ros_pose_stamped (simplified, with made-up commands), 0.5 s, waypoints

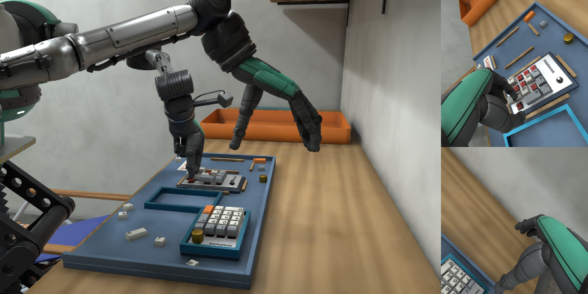R 606 -249 195, 0 0 -100, 100 0 0, 96, tips 15 -12 123, 21 106 124, 4 106 125, -13 107 122, -28 104 102. L 473 21 59, -3 -12 -99, -22 -97 12, 14, tips 15 -26 124, 15 -67 125, 7 -43 73, -10 -40 66, -22 -39 60. Base. Camera 498 -825 347, 4 96 -27, 100 -5 -1
right_pose: {position: {x: 0.6058, y: -0.2494, z: 0.1950}, orientation: {x: -0.707, y: -0.707, z: 0.000, w: 0.000}}
right_gripper: {position: 0.0960}
right_thumb: {thumb_x: 0.0150, thumb_y: -0.0121, thumb_z: 0.1231}
right_index: {index_x: 0.0211, index_y: 0.1057, index_z: 0.1242}
right_middle: {middle_x: 0.0040, middle_y: 0.1063, middle_z: 0.1253}
right_ring: {ring_x: -0.0125, ring_y: 0.1067, ring_z: 0.1216}
right_little: {little_x: -0.0281, little_y: 0.1044, little_z: 0.1022}
left_pose: {position: {x: 0.4733, y: 0.0206, z: 0.0588}, orientation: {x: 0.992, y: -0.114, z: -0.008, w: 0.060}}
left_gripper: {position: 0.0142}
left_thumb: {thumb_x: 0.0151, thumb_y: -0.0261, thumb_z: 0.1240}
left_index: {index_x: 0.0153, index_y: -0.0674, index_z: 0.1247}
left_middle: {middle_x: 0.0066, middle_y: -0.0431, middle_z: 0.0735}
left_ring: {ring_x: -0.0098, ring_y: -0.0403, ring_z: 0.0657}
left_little: {little_x: -0.0215, little_y: -0.0391, little_z: 0.0596}
base: {forward: 0.0000, left: 0.0000, turn_left: 0.000}

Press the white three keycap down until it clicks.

right_pose: {position: {x: 0.6059, y: -0.2492, z: 0.1950}, orientation: {x: -0.707, y: -0.707, z: 0.000, w: 0.000}}
right_thumb: {thumb_x: 0.0149, thumb_y: -0.0120, thumb_z: 0.1231}
left_pose: {position: {x: 0.4736, y: 0.0214, z: 0.0463}, orientation: {x: 0.992, y: -0.114, z: -0.009, w: 0.061}}
left_gripper: {position: 0.0151}
left_thumb: {thumb_x: 0.0152, thumb_y: -0.0261, thumb_z: 0.1240}
left_index: {index_x: 0.0144, index_y: -0.0696, index_z: 0.1267}
left_middle: {middle_x: 0.0066, middle_y: -0.0434, middle_z: 0.0729}
left_ring: {ring_x: -0.0099, ring_y: -0.0401, ring_z: 0.0654}
left_little: {little_x: -0.0213, little_y: -0.0391, little_z: 0.0597}
